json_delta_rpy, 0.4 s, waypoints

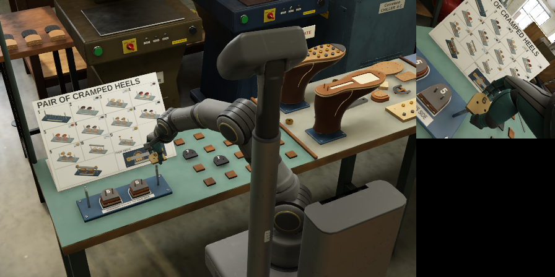R 532 185 121, -1 0 -100, 100 7 -1, 43, tips 13 11 104, 18 67 105, 3 67 105. Base. Camera -726 586 1133, 74 -34 -59, -43 -90 -2

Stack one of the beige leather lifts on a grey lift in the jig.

{"arm": {"position": {"x": -13.4, "y": 109.3, "z": -16.1}, "rotation": {"roll": 0.3, "pitch": -0.6, "yaw": -0.6}, "grip": 0.35, "thumb": {"thumb_x": 0.0, "thumb_y": 10.9, "thumb_z": -1.0}, "index": {"index_x": -1.0, "index_y": -7.0, "index_z": -1.0}, "middle": {"middle_x": 0.3, "middle_y": -5.0, "middle_z": -1.0}}, "base": {"forward": 0.0, "left": -0.1, "turn_left": 0.0}}
